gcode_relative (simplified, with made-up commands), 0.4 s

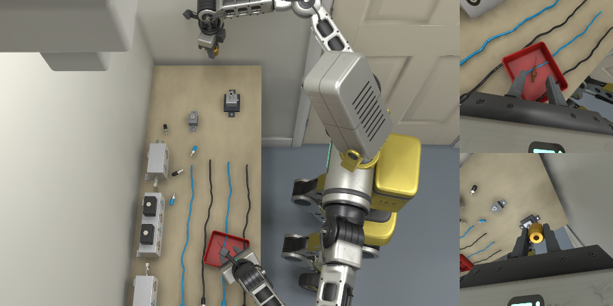R 531 -353 236, -1 0 -100, -13 -99 0, 29. L 349 272 62, 44 -42 -79, -69 -73 0, 40. Base. Camera 210 546 1559, 13 -38 -92, -98 -21 -5

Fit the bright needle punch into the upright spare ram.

T1 G91 G1 X0.0 Y0.0 Z0.0 A0.0 B0.0 C0.0 S1.0
T2 G91 G1 X21.5 Y-45.8 Z53.3 A-0.8 B-1.3 C0.0 S40.4
